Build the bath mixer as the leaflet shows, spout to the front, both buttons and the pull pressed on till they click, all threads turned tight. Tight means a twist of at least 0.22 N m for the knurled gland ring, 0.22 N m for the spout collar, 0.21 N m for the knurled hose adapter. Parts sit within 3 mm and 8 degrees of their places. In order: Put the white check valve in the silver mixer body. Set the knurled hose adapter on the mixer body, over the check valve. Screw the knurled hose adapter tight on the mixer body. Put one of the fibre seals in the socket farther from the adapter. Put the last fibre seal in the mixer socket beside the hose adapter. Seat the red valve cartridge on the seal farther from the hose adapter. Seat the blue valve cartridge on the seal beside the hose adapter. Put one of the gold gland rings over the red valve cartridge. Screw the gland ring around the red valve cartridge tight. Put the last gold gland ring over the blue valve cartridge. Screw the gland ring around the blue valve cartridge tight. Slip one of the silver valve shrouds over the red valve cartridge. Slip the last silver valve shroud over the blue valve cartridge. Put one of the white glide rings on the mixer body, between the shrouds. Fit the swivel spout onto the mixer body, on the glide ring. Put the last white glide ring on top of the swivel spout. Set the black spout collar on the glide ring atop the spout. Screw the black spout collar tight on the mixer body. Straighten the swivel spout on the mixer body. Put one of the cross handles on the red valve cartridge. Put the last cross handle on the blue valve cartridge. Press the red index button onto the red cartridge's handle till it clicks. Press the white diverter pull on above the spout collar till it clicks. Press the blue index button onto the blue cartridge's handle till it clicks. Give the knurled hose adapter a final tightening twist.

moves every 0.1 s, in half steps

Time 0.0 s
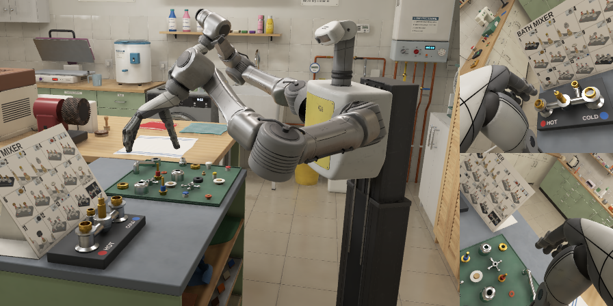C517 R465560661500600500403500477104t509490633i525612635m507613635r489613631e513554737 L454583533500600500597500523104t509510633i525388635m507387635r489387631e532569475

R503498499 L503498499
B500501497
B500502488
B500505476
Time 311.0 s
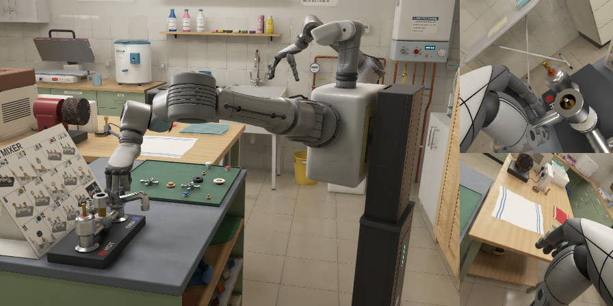C517 R558561730500600499414500551104t509490633i525612635m507613635r489613631e652554736 L431620529502600500515500599015t516465633i525434635m507434635r489453560e486544487

L503500499t494473489
L501510498t494473489
L501520498t494473489
L502524501t494473489
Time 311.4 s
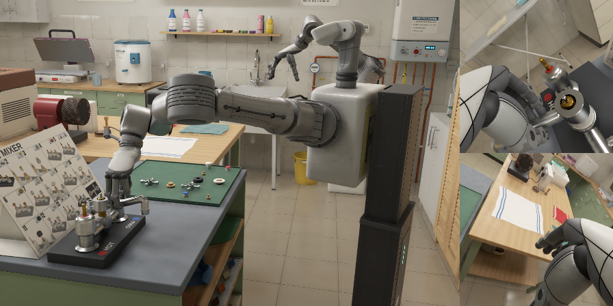C517 R558561730500600499414500551104t509490633i525612635m507613635r489613631e652554736 L431623529502600500515500599015t516465633i526434635m507434635r489453560e485545487

L502522501t494473489
L502516501t494473489
L501512498t496479493i498509497m500510496
Lt498493498i499503499m500504499
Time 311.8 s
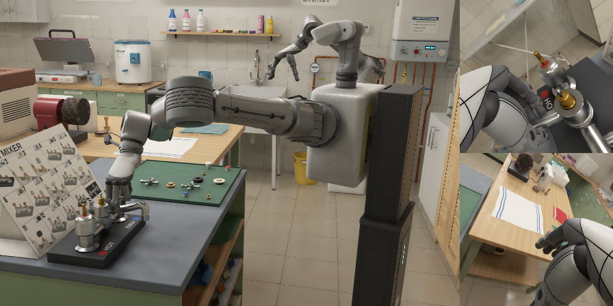C517 R558561730500600499414500551104t509490633i525612635m507613635r489613631e652554736 L431627529502600500515500599016t516466634i526434635m507434635r489453560e484546487

Lt500501500i500499500m499500500
L502496501m499499500
Li500499500
Lt500500499i500499500m500499500
Lt500502500i500497500m500497499
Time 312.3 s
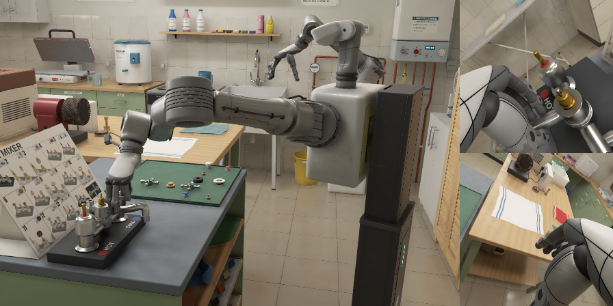C517 R558561730500600499414500551104t509490633i525612635m507613635r489613631e652554736 L431627529502600500515500599019t516467634i526432635m506432635r489453560e484546487

Lt499507500i500493500m501493499r500501503
Li500493500m500493500r500501506
Lr500501506
Lr500501505
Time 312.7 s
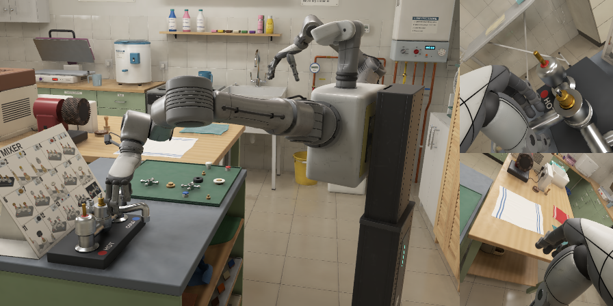C517 R558561730500600499414500551104t509490633i525612635m507613635r489613631e652554736 L431627529502600500515500599033t515474634i526425635m507424635r489454566e484546487

Lr500502504
Lr500502504
hold
hold
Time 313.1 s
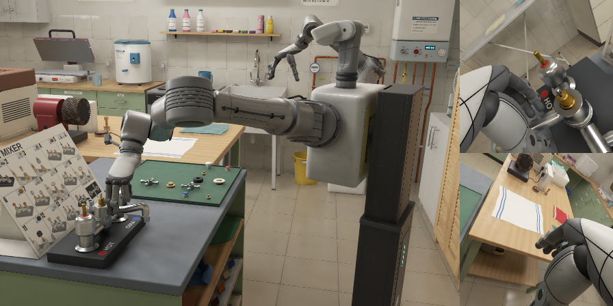C517 R558561730500600499414500551104t509490633i525612635m507613635r489613631e652554736 L431627529502600500515500599034t515474634i526424635m506424635r489457571e484546487

hold
Le498518496
Le498530492
Le498532492
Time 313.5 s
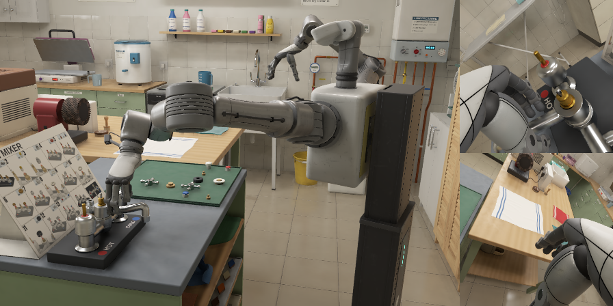C517 R558561730500600499414500551104t509490633i525612635m507613635r489613631e652554736 L431627529502600500515500599034t515474634i526424635m506424635r489457571e484549486

Le497534493
Le500530493
Le499532495
Le500534493
